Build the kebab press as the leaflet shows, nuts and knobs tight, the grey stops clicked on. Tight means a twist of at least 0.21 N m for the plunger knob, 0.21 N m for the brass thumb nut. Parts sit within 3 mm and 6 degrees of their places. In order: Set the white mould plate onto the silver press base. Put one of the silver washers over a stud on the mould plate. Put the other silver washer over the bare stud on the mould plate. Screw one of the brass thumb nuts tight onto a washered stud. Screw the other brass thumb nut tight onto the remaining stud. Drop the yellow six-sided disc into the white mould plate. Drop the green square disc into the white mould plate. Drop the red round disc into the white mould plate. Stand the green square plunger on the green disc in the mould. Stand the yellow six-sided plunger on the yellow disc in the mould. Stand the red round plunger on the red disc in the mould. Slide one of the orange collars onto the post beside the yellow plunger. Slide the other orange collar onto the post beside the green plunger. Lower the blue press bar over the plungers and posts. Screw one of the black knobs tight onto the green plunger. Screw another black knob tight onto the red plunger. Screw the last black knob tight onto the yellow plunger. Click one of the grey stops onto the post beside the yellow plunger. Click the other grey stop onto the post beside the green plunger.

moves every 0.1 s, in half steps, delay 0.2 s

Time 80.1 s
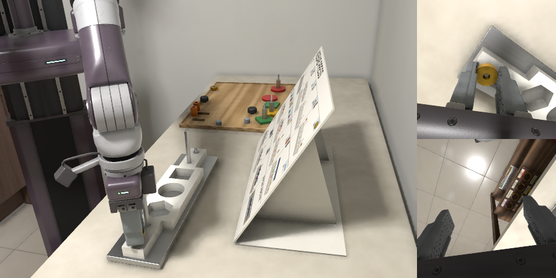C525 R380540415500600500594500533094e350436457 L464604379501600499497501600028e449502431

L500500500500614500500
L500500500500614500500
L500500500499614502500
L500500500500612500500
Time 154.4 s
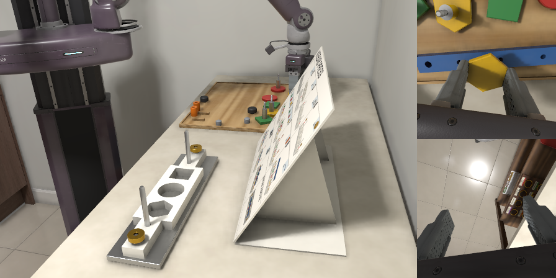C525 R378540435500600499598500522094e353437481 L565598538501600500549500587048e512495530

L421472393500484503500
L418480388499484502500
L416486386499482502500
L418492388499480502500
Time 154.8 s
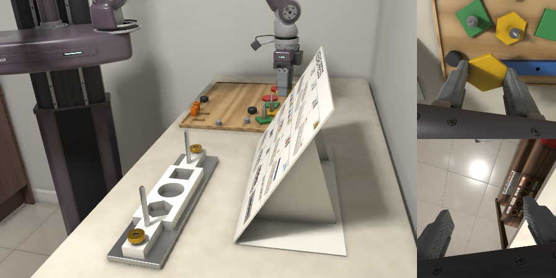C525 R378540435500600499598500522094e353437481 L551591518501600501540499592048e507479518

L416498389499480502500
L416500389497480503500
L418502388499480502500
L418506388499480502500
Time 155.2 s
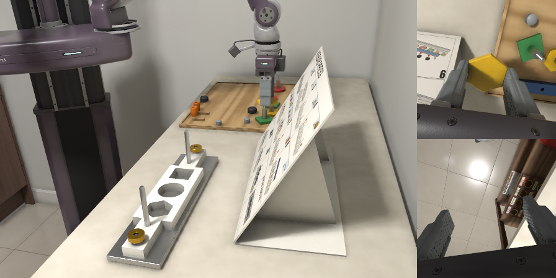C525 R378540435500600499598500522094e353437481 L535589495501600501527499596048e499472503

L418508388497480500500
L416510389497480500500
L416510389499480502500
L418512388499478502500
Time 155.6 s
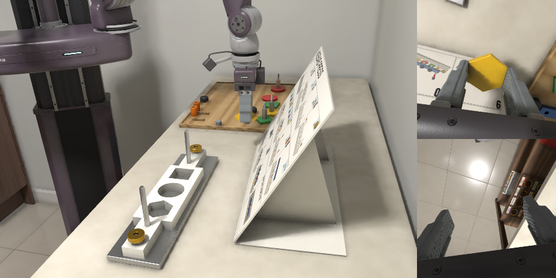C525 R379540435500600499598500522094e353437481 L518591471501600501513499599048e491470486

L418514388499478502500
L419516386497480500500
L419518389497482500500
L418518390496484502500
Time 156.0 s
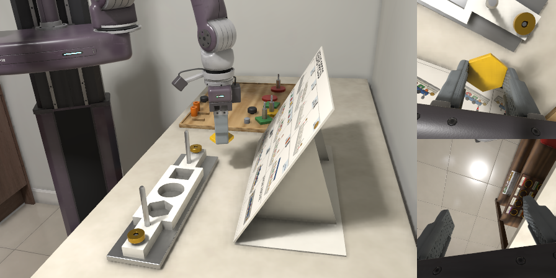C525 R379540435500600499598500522094e353437481 L502593448501600501497499600048e480473470

L419520389496484502500
L422522394497484500500
L429522402499486502500
L439520417499490502500
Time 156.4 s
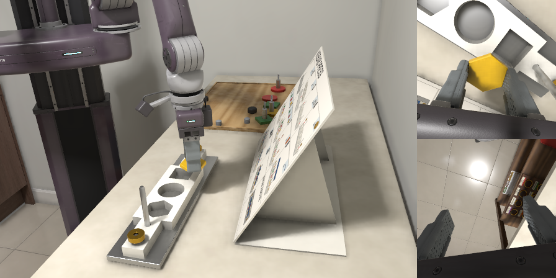C525 R378540435500600499598500522094e353437481 L485598424500600500485500599048e468480456

L453518435497494500500
L467514455497496500500
L478510473
L488504487
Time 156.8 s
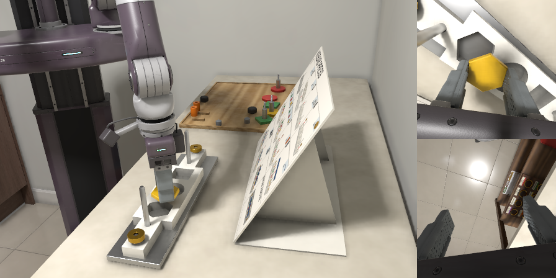C525 R378540434500600499598500522094e353437481 L473602407500600500477500597048e459489448

hold
L499498502500498500500
hold
hold
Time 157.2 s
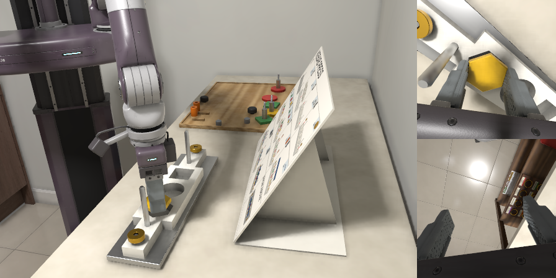C525 R378540435500600499598500522094e353437481 L470604403500600499476501597048e457492446

hold
hold
hold
L500498503
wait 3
L499502502
L500506500
L500510500498502499500
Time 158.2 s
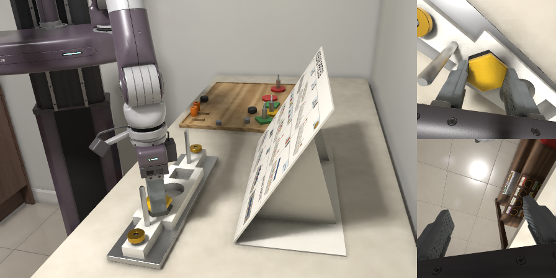C525 R378540435500600500598500522094e353437481 L470604403500600500475500597048e457492446

L500510500
L500510500
L500506500
hold
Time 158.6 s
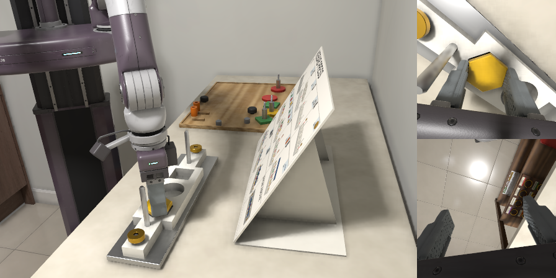C525 R378540435500600500598500522094e353437481 L470606403500600499476501597048e458494445

hold
hold
L500498503500500500510
L499500502500500500506
hold
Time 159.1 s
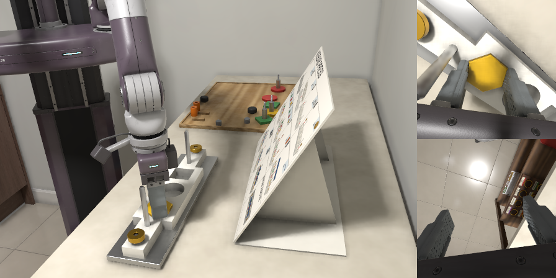C525 R378540435500600500598500522094e353437481 L470607402500600499476501597048e458495445

L499498502
hold
hold
L500488503
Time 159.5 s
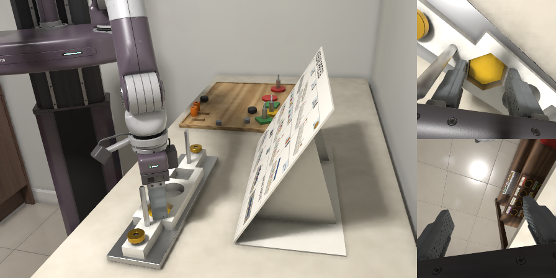C525 R378540435500600499598500522094e353437481 L470607402500600499476501597054e458495445

L505478507
L524476521500496500500
L545478537500494500500
L562478563500490500500
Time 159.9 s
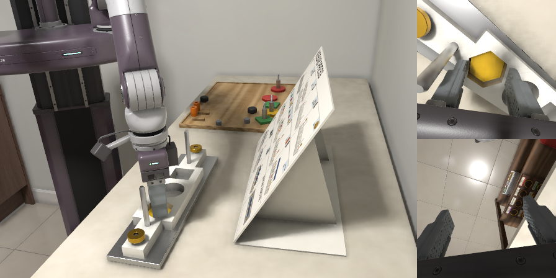C525 R378540434500600500598500522094e353437481 L471605403500600499476501597054e458493446

L570478583500488500503
L574480600501486498500
L575482609501484498500
L575482614503480500500
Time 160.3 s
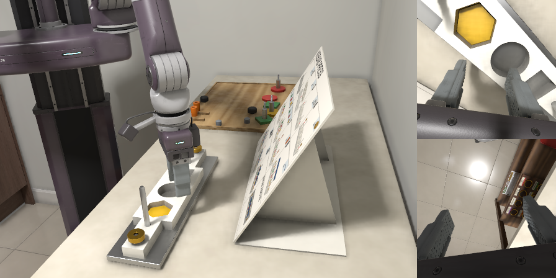C525 R378540435500600500598500522094e353437481 L483601415500600499470501595057e466486452

L573484617502480501500
L570486617500478500500
L567488620501478498500
L566490622501478498500
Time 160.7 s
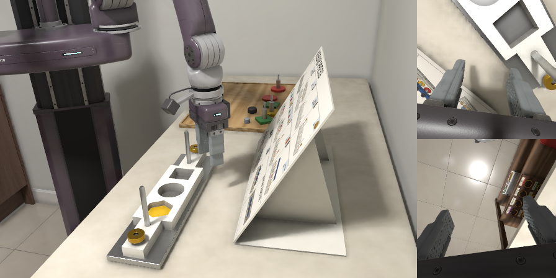C525 R378540435500600500598500522094e353437481 L499597438500600499458501591057e478478464

L564492621503478500500
L564492621503476500500
L563492622503476500500
L560494625501476498500
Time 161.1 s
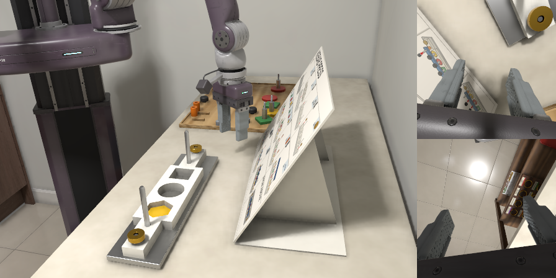C525 R378540435500600500598500522094e353437481 L513596462500600498444501583057e489474480

L560494625501476498500
L558496625501476498500
L558498625501478498500
L555500625504478498500
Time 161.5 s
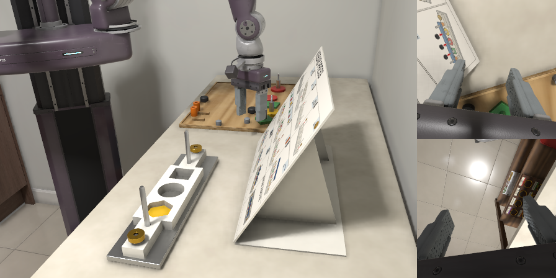C525 R379540435500600500598500522094e353437481 L526595488500600499430501572057e498474498

L553502627504480498500
L552506628501480498500
L549510629501482498500
L542514625503482500500
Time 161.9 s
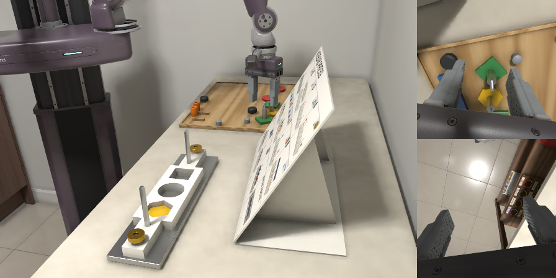C525 R379540435500600500598500522094e353437481 L538595514500600499420501560057e503477516

L534516615503484500500
L523520598501488498500
L512522577501492498500
L503518551
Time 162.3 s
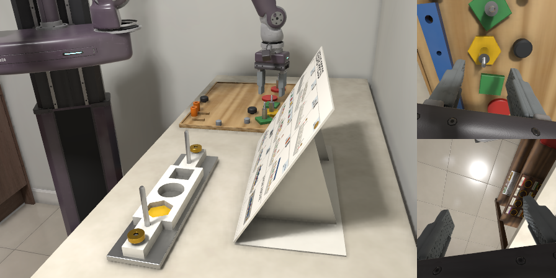C525 R379540435500600499598500522094e353437481 L547598540500600499413500550057e506484532

L499514531501498498500
L498506514
hold
hold
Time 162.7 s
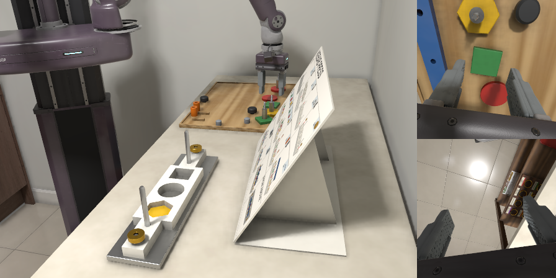C525 R378540435500600499598500522094e353437481 L548602552500600499411501546057e507490540

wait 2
L498498499
L497498497
hold
L498498499
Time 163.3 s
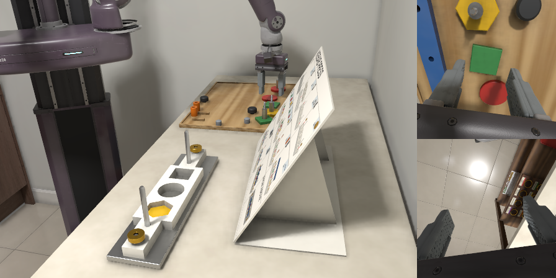C525 R378540435500600499598500522094e353437481 L548602552501600499411501546057e507490540

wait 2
L498504499
L500510497
L500520497503498500500
L501528498
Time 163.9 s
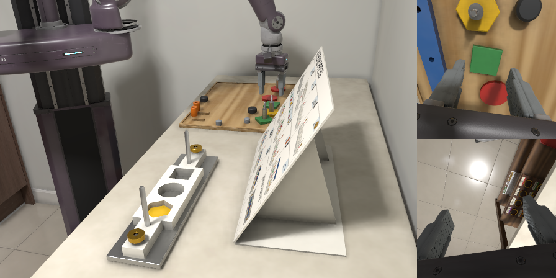C525 R378540435500600499598500522094e353437481 L548603552501600499411501546057e507490540

L501532498
L500530497
L498520499
L498510499
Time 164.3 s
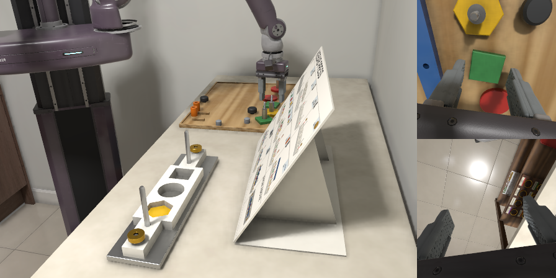C525 R378540435500600499598500522094e353437481 L549609552500600501411500545057e508495540

hold
hold
L499498502500500500460
L497498500500500500460
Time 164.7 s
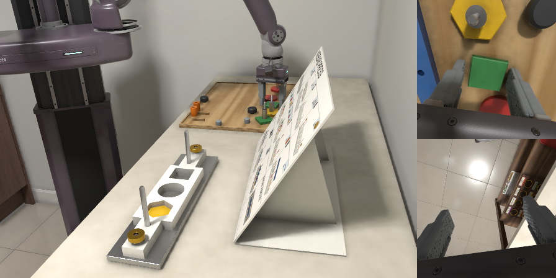C525 R378540435500600499598500522094e353437481 L549612551501600501411500545057e509498539

L498498499500500500460
L498498499
hold
L497498500498500499490
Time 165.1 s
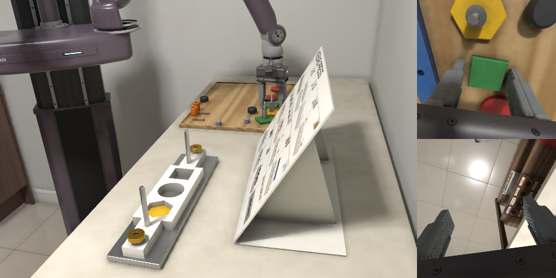C525 R378540435500600499598500522094e353437481 L549612551500600501411500545049e509498540

L497498500498500499490
L497498500500500500490
hold
L500498500
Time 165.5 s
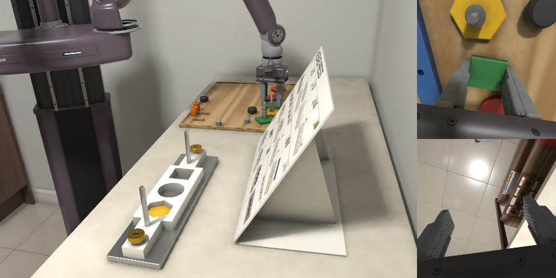C525 R378540435500600499598500522094e353437481 L549612552501600500411501545044e509498540

hold
hold
L498498499
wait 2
L497488500
L497474500
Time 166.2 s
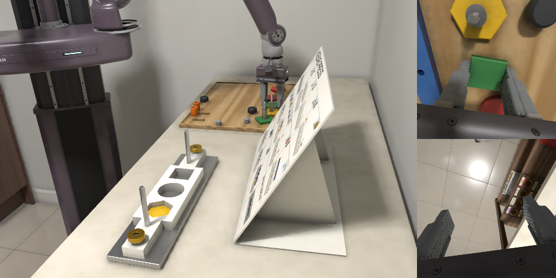C525 R378540435500600499598500522094e353437481 L549612552501600500411500545044e509498540

L498452499
L495434496
L484420475500506500500
L470416452500514500500
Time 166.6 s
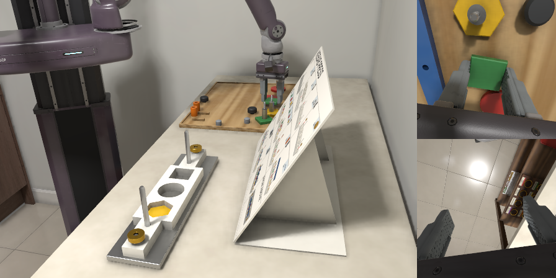C525 R379540435500600499598500522094e353437481 L549607552501600500411501545044e508494539

L453424424499522502500
L440438402500528503500
L434450391500534503500
L429456387499538502500
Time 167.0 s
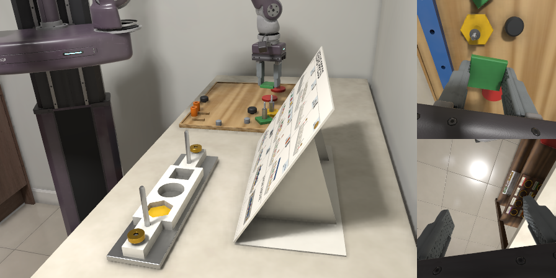C525 R378540435500600499598500522094e353437481 L543591542502600500415501553044e502477533

L429462387497540503500
L429468387497540503500
Re500502500 L429472387499544502500e466460430
L428474386499546502500
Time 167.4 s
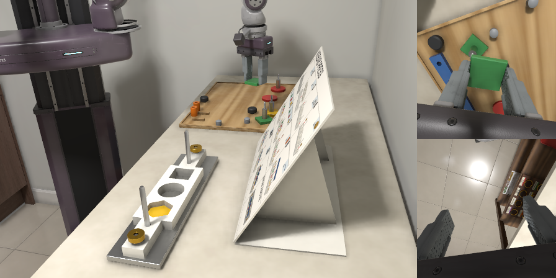C525 R378540435500600499598500522094e353437481 L530582519502600501432500573044e494464519

L427478383499546502500
L427482383499546502500
L426486384499546502500
L426490384497544503500
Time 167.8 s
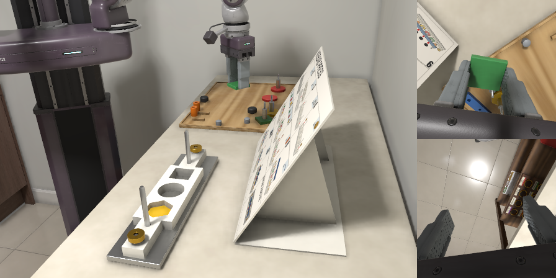C525 R379540435500600499598500522094e353437481 L516576495501600501458500591044e486456503

L427494383497542503500
L429500384497542503500
L429508384499540502500
L429518384497538500500
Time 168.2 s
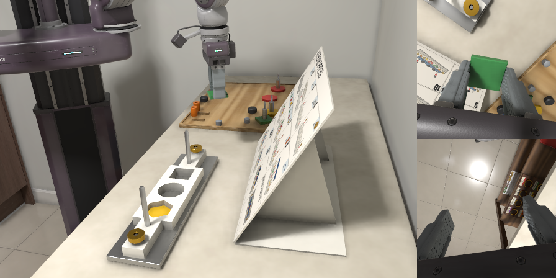C525 R378540435500600499598500522094e353437481 L501574471501600501488499599044e476454489

L431534388497536500500
L434550396497532503500
L453572424497522503500
L470590452497514500500
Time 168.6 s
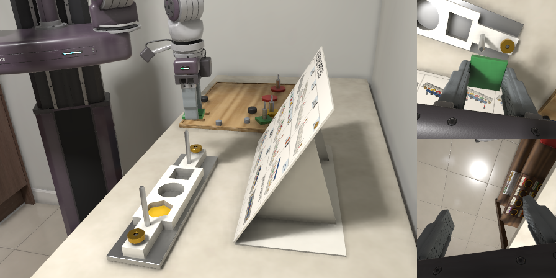C525 R378540435500600499598500522094e353437481 L487578447501600501516499599044e467459473

L486590480497508500500
L494578495
L499556502
L499534502
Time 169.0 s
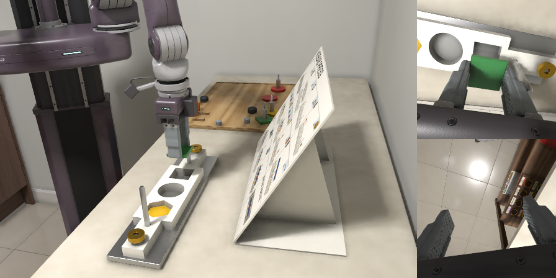C525 R378540434500600499598500522094e353437481 L480595435500600501527499596044e466474460

L497516503
hold
hold
hold
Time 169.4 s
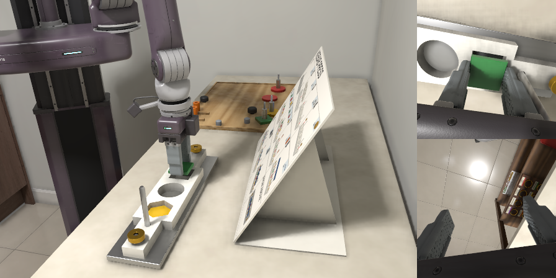C525 R378540435500600499598500522094e353437481 L480604435500600500528500596044e468481457

hold
hold
L500498503
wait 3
L499502502
L497506500500502500500
L497508500
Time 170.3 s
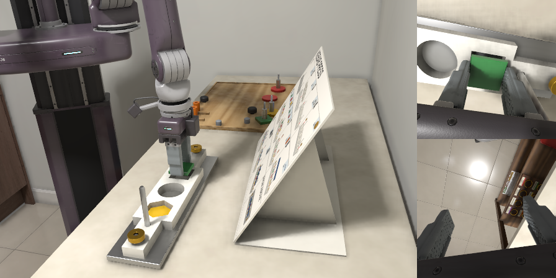C525 R378540435500600500598500522094e353437481 L480604435500600500528500596044e468481457

L499508502
L499508502
L499506502
L499502502498500499500
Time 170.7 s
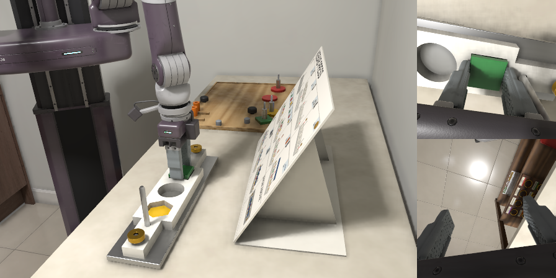C525 R378540435500600500598500522094e353437481 L480606435500600500528500596044e468483457

hold
hold
L499498502500500500510
L499498502500500500506
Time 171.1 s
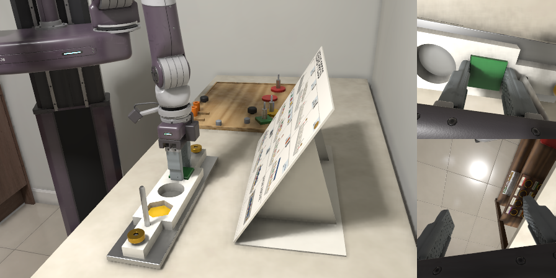C525 R378540435500600500598500522094e353437481 L480607435501600499528501596044e468484456

hold
hold
hold
hold
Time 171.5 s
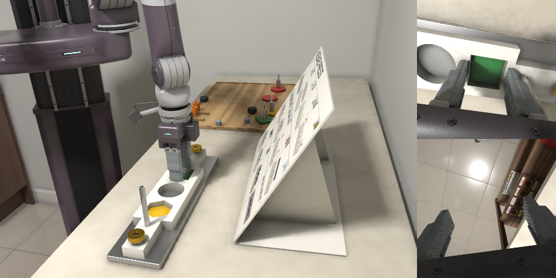C525 R378540435500600500598500522094e353437481 L480607435501600499528500596050e468484456

L499486502
L499472502
L499452502
L503436503
L532436506
